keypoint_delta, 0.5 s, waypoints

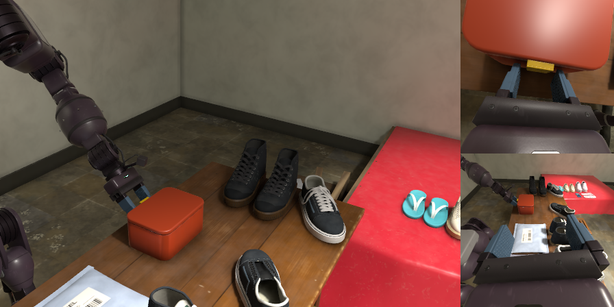R -371 409 506, 53 15 83, 84 -22 -49, 94. L -226 719 1093, 62 70 -35, -49 0 -87, 56. Camera 1262, 2 44 90, 100 -5 0

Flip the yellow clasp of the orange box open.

R500500500 L504502498515501530484501474
